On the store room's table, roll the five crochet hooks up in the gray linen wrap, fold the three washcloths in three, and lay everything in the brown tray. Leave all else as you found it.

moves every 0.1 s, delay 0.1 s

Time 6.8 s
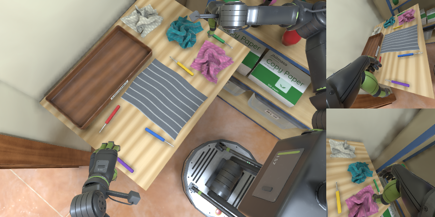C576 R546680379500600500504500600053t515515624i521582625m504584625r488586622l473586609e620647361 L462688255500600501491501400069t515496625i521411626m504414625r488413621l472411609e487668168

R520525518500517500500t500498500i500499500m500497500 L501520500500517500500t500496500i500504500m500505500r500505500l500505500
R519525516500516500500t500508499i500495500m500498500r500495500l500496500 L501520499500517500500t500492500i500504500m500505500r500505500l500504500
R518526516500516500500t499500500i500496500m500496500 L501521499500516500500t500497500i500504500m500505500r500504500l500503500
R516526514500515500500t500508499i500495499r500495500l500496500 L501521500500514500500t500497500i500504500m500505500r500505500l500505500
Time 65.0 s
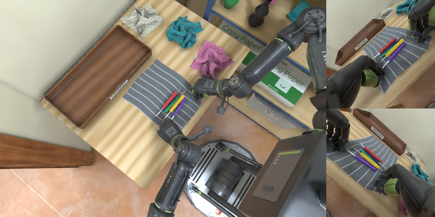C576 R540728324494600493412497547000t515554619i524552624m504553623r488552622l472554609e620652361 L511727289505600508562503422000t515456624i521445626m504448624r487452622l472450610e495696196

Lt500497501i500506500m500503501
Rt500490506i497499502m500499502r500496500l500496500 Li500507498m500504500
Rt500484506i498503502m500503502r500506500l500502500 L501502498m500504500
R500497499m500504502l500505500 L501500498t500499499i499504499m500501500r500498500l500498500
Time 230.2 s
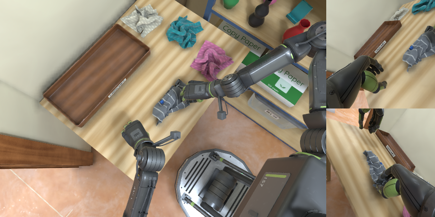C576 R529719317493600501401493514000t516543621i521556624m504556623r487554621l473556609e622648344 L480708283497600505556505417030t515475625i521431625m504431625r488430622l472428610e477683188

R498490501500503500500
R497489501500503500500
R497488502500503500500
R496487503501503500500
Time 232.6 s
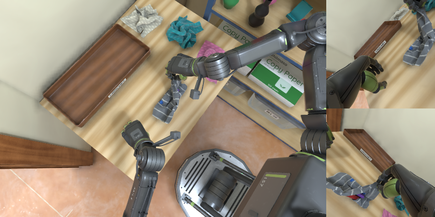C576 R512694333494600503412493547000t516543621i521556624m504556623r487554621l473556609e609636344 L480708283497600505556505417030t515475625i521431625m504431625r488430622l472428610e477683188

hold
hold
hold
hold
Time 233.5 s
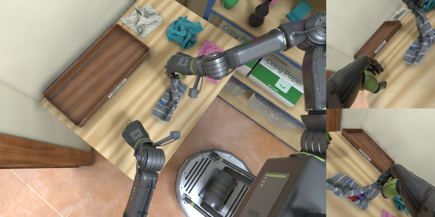C576 R511694334494600503412493547000t516543621i521556624m504556623r487554621l473556609e609636343 L480707283497600505556505417030t515475625i521431625m504431625r488430622l472428610e477683188

L512491504
L515491506500498500500i500499500m500499500r500499500
L517490508500497500500
L519491509500497500500
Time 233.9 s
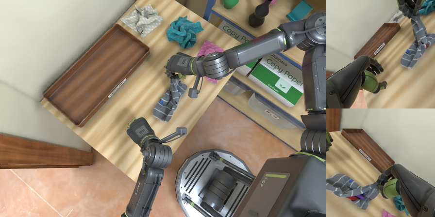C576 R511694334494600503412493547000t516543621i521556624m504556623r487554621l473556609e609636343 L485704285497600504558505419031t515476625i521430625m504430625r487430622l472428610e477683192

L521492510500497500500e504495522
L522494511500497500500l500499500
L522496512500497500500
L523499512500496500500
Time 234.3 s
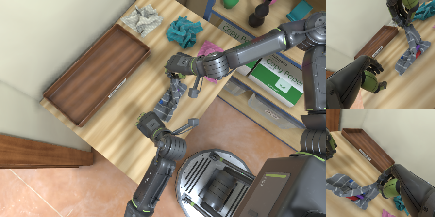C576 R511694334494600503412493547000t516543621i521556624m504556623r487554621l473556609e609636343 L495702291497600504562505421031t514476625i521430625m504430625r487429622l472427610e480681204

L522501513500496500500
L521503513500497500500
L518507511500498500500
L514512508500498500500i500501500
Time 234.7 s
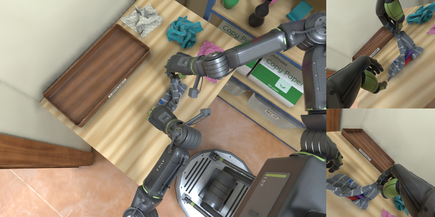C576 R512694334494600503412493547000t516543621i521556624m504556623r487554621l473556609e609636343 L504703297497600504565505425031t514476625i521430625m504430625r487429622l472427610e485682213

L507515504
L503516501m500501500r500501500l500501500
L500515499
L500512499
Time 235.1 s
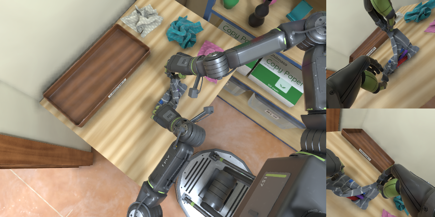C576 R511694334494600503412493547000t516543621i521556624m504556623r487554621l473556609e609636343 L506710298497600503566505425031t514476625i521431625m504430625r488430622l472428610e487685214

L501506499
L501501499
hold
hold
hold
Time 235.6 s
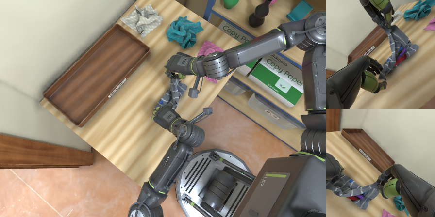C576 R511694334494600503412493547000t516543621i521556624m504556623r487554621l473556609e609636343 L506712298497600504566505425030t514476625i521431625m504431625r488430622l472428610e487687213

Lt501499500r500504500l500504500
Lt501494499i500502500m500502500r500506500l500506500
Lt500497500r500502500l500502500
Lt500494499r500503500l500503500
Lt500498500i500504500m500504500r500501500l500501499
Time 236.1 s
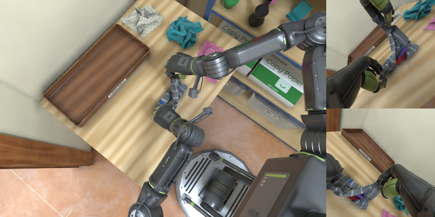C576 R511694334494600503412493547000t516543621i521556624m504556623r487554621l473556609e609636343 L506712298497600504566505425025t515472624i521432625m504432625r487434622l472432610e487687213

Lt500497500i500502500m500502500r500503500l500504500
Lt500501500i500503500m500502500r500500499l501500500
Lt500496499m500501499r500504500l500503500
Lt500498500i500503500m500503500r500501500l500501500
Lt500497500i500501500m500501500r500503500l500503500
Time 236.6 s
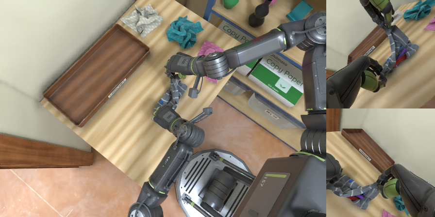C576 R511694334494600503412493547000t516543621i521556624m504556623r487554621l473556609e609636343 L506712298497600504566505425018t515469624i521436625m504435625r487438622l472436609e487687213

Lt500500501i500502500m500502500r500499500l500499500
Lt500497499i500502499r500504500l500504500
Lt500498500i500504500m500504500r500501500l500501500
Lt500497499i500501500m500501500r500504500l500504500
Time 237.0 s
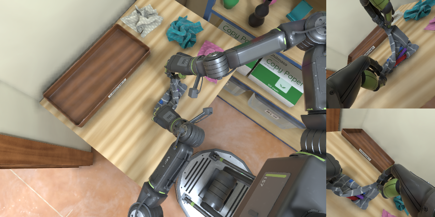C576 R511694334494600503412493547000t516543621i521556624m504556623r487554621l473556609e609636343 L506712298497600504566505425012t515466624i521439625m504438625r487440622l472439609e487687213

Lt500493498i500503499m500501499
Lt500499500i499500500m500501500r500504500l500504500
Lt500496499i500502500m500502500
Lt501493498i500504499m500503499
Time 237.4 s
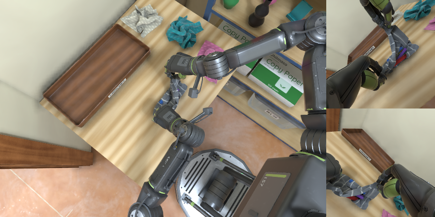C576 R511694334494600503412493547000t516543621i521556624m504556623r487554621l473556609e609636343 L506712298497600504566505425007t515463623i521440625m504440625r487444622l472442609e487687213

Lt501490497i500506498m500503499
Lm500503499r500501500
hold
Li500504499l500501500
Lt501495498m500501500r500501500
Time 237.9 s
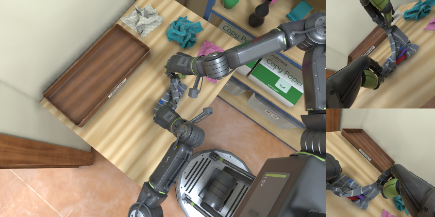C576 R511694334494600503412493547000t516543621i521556624m504556623r487554621l473556609e609636343 L506712298497600504566505425000t516457622i521443624m504444624r488446622l472444609e487687213

Li500505499
Lt501494498m500501500l500501500
Lm500501500r500501500
hold
Li499506498m500502500l501501500
Lr500501500
Lt501493498
Ll500501500
hold
Li500507498m500502499r500501500
Lt501493497l500501500
hold
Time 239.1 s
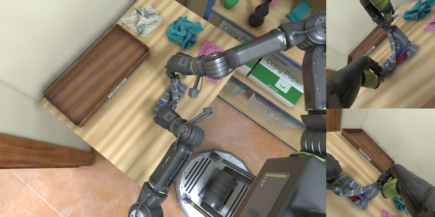C576 R511694334494600503412493547000t516543621i521556624m504556623r487554621l473556609e609636343 L506712298497600504566505425000t516457622i521443625m504445624r488448622l473446609e487687213

R500498499 L499497499t501492497
R500498500 L497494499
R500498501 L495491499e496492501
R501498502e500496499 L494490499
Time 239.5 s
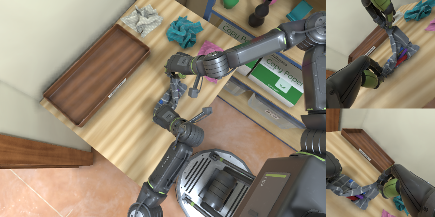C576 R511694334494600503412493547000t516543621i521556624m504556623r487554621l473556609e609636343 L505711298497600504566505425000t516457622i521443625m504446624r488448622l473446609e487686213

R501498503500499500500e503498500 L494489500
R500497502e501500500 L494489500
R501498503500499500500e501501500 L492488500
R501497503 L491487500
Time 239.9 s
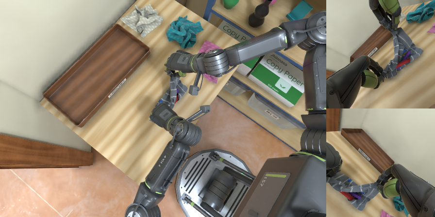C576 R512694336494600503412493546000t516543621i521556624m504556623r487554621l473556609e610635343 L503707299497600504566505425000t516457622i521443625m504446624r488448622l473446609e485683213

R501497503500499500500 L490487501
R501497503 L490487501
R501498503500499500500 L489487502
R501498504 L489488502
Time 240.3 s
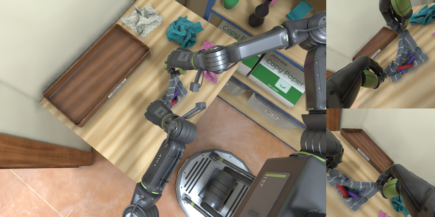C576 R512693338494600503411493545000t516543621i521556624m504556623r487554621l473556609e611635343 L498702300497600504566505425000t516457622i521443625m504446624r488448622l473446609e484680213

R501498504500499500500 L488488503
R501497504t501505499 L488488503
R501497503500499500500 L488488504
R501497503r500499500 L489490504
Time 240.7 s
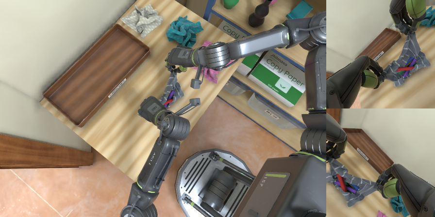C576 R512693340494600502410493544000t516543621i521556624m504556623r487554621l473556609e612636343 L493697302497600504566505425000t516457622i521443625m504446624r488448622l473446609e483677214

R501497503501499500500i499494498m500499500l500499500 L489490504
R501497503t501505498 L489491503
R500497503500499500500 L489491503
R500498503m500499500r500499500 L490492503
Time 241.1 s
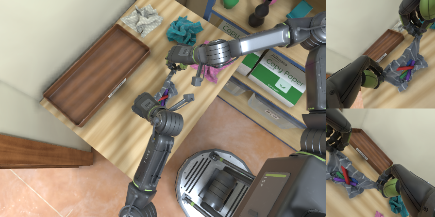C576 R512692342494600503410493542000t515544622i521556625m504555623r487553621l473555609e613636344 L487693304497600503566505425000t516457622i521443625m504446624r488448622l473446609e482674215

R501498503500499500500 L491493503
R501498502 L492494503
R501498501l500499500 L493495502
R501498500 L494495501
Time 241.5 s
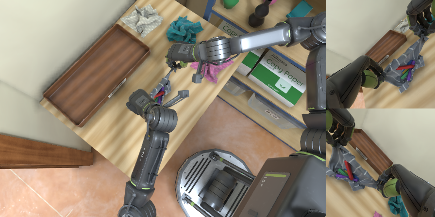C576 R512692344494600503409493541000t515544621i521556625m504554623r487552621l473555609e613636344 L484691306497600503566505425000t516457622i521443625m504446624r488448622l473446609e482672216

R501498500 L496497500
L499498499
hold
hold
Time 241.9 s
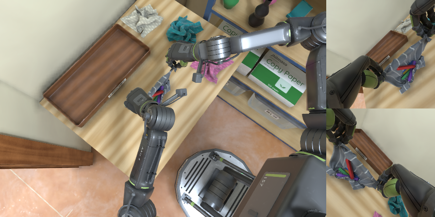C576 R513692344494600502409493541000t515544622i521556625m504554623r487552621l473554609e614636344 L483690307497600504566505425000t516457622i521443625m504446624r488448622l473446609e482671216

hold
hold
hold
hold
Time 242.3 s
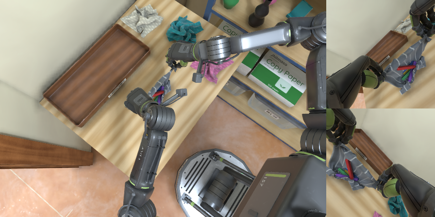C576 R513692344494600503409493542000t515544622i521556625m504554623r487552621l473554609e614636344 L483691307497600504566505425000t516457622i521443625m504446624r488448622l473446609e482671216

R500502498 L499501499
R500505498 L499504499
R500507499 L499507499500501500500
R499508499500501500500 L498508499
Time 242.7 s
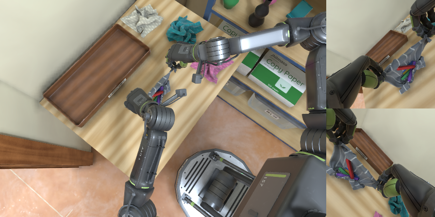C576 R512693344494600502409493542000t515544622i521556625m504554623r487552621l473554609e613636344 L483692307497600504566505425000t516457622i521443625m504446624r488448622l473446609e483672216

R499509499 L497509500500501500500
R499511499501502500500 L497510501500502500500
R498512500 L496511501
R497512500500502500500 L495511502501502500500
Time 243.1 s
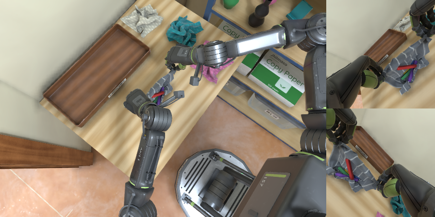C576 R512698344494600503410493543000t515544622i521556625m504554623r487552621l473554609e612638344 L481697308497600503564505424000t516457622i521443625m504446624r488448622l473446609e483674215

R495512502 L493510503501503500500
R493512503500502500500 L491510504500503500500e500500500
R491510504 L490509505500503500500e500498501
R490510506500502500500 L489508506501503501500
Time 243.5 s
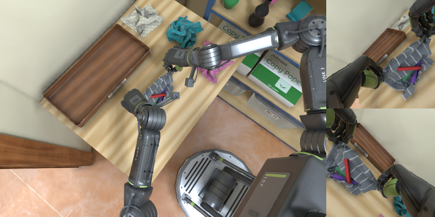C576 R509704346494600503411494546000t515544622i521556624m504554623r487552621l473554609e608641344 L477702310497600504561505421000t516457622i521443625m504446624r488448622l473446609e483675215

R489509507 L489508506501503500500
R488508506501501501500 L489508506500503500500
R488508506501501501500 L489507505500503500500
R489509506500502500500 L489508505500503500500
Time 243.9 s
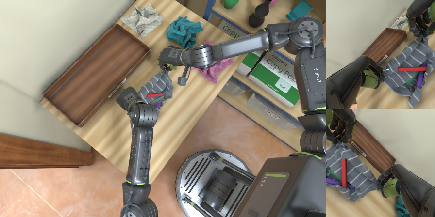C576 R504708349494600503412493547000t515544622i521556624m504554623r487552621l473554609e604642344 L473705313497600504558505418000t516457622i521443625m504446624r488448622l473446609e484676216

R490510506 L489510504501503500500
R491510505 L490511504501503500500
R492511504501501500500 L492511503500503500500
R492511504501502501500e488505498 L493511503500503500500
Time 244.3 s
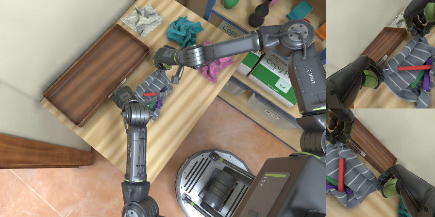C576 R500713351494600503413493549000t515544622i521556624m504554623r487552621l473554609e598644343 L469710316497600504554505416000t516457622i521443625m504446624r488448622l473446609e484677217

R493512503e489505498 L494511502
R494511503500501500500e490506498 L494511501501502501500
R495510502500501500500e491507498 L494511501501502501500
R495510501500501500500e492507498 L494511500500502500500
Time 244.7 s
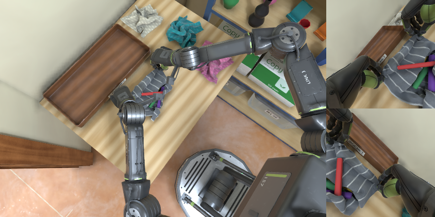C576 R496719353494600503414493551000t515543622i521556624m504554623r487552621l473554609e593647342 L466716317497600504551505414000t516457622i521443625m504446624r488448622l473446609e486678217

R496509501e492506498 L496508500500502500500
R496507501 L497506501
R498508501501501500500 L498508500500501500500
R498504501 L498505500
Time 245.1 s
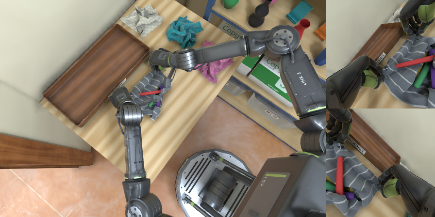C576 R494723354494600503415493551000t515543622i521556624m504554623r487552621l473554609e591649342 L464720318497600504549505413000t516456622i521443625m504446624r488448622l473446609e487679218

R499502500 L499502499500501500500
hold
hold
hold
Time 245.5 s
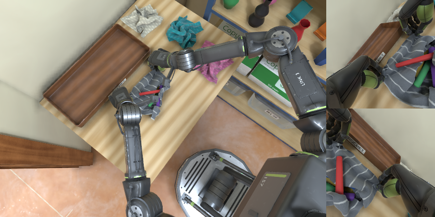C576 R494724355494600504415493552000t515544622i521556624m504554623r487552621l473554609e590650342 L464721318497600504548505412000t516456622i521443625m504446624r488448622l473446609e487679219

L500499498
hold
hold
hold
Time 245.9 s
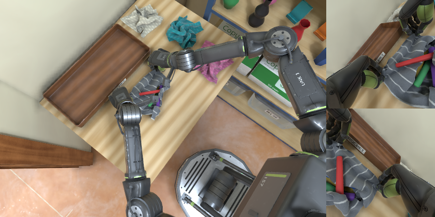C576 R494724355494600504415493552000t515544622i521556624m504554623r487552621l473554609e590650342 L464721318497600504548505412000t516456622i521443625m504446624r488448622l473446609e487679219

hold
hold
hold
hold
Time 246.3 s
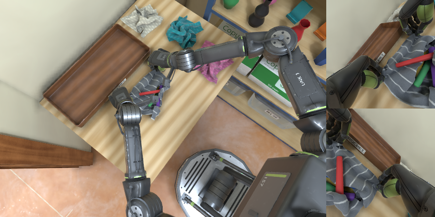C576 R494724355494600504415493552000t515544622i521556624m504554623r487552621l473554609e590650342 L464721318497600504548505412000t516456622i521443625m504446624r488448622l473446609e487679219

hold
hold
hold
hold
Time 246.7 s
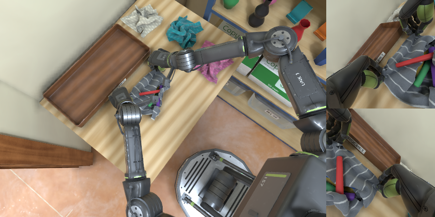C576 R494724355494600504415493552000t515544622i521556624m504554623r487552621l473554609e590650342 L464721318497600504548505412000t516456622i521443625m504446624r488448622l473446609e487679219

hold
hold
hold
hold
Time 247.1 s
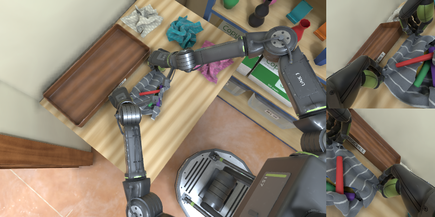C576 R494724355494600504415493552000t515544622i521556624m504554623r487552621l473554609e590650342 L464721318497600504548505412000t516456622i521443625m504446624r488448622l473446609e487679219

hold
hold
hold
hold
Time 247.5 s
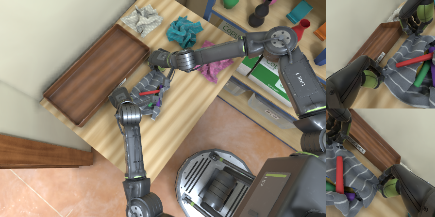C576 R494724355494600504415493552000t515544622i521556624m504554623r487552621l473554609e590650342 L464721318497600504548505412000t516456622i521443625m504446624r488448622l473446609e487679219

hold
hold
hold
hold
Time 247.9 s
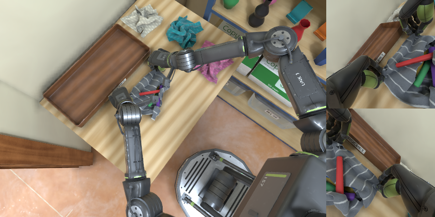C576 R494724355494600504415493552000t515544622i521556624m504554623r487552621l473554609e590650342 L464721318497600504548505412000t516456622i521443625m504446624r488448622l473446609e487679219

hold
hold
hold
hold
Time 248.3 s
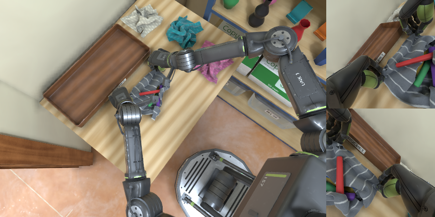C576 R494724355494600504415493552000t515544622i521556624m504554623r487552621l473554609e590650342 L464721318497600504548505412000t516456622i521443625m504446624r488448622l473446609e487679219

hold
hold
hold
hold
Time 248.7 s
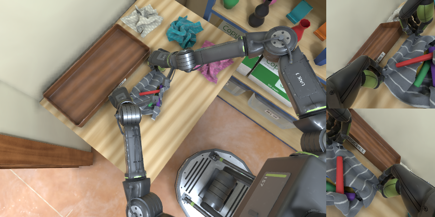C576 R494724355494600504415493552000t515544622i521556624m504554623r487552621l473554609e590650342 L464721318497600504548505412000t516456622i521443625m504446624r488448622l473446609e487679219

hold
hold
hold
hold
